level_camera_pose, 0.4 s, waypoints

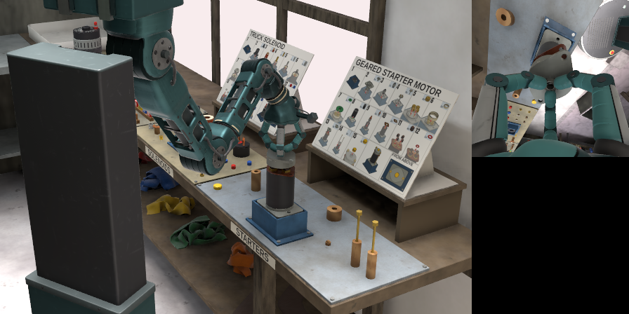R 117 727 1684, 1 100 1, -92 1 -39, 14, tips 0 -15 136, 13 8 136, -14 8 136. Base. Camera 951, 0 40 92, 100 0 0
R529682671501600501408501461014t500500500i500500500m500500500 B500500500

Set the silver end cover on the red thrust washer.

R529685671501600501408501461000t500510493i486494489m514494490
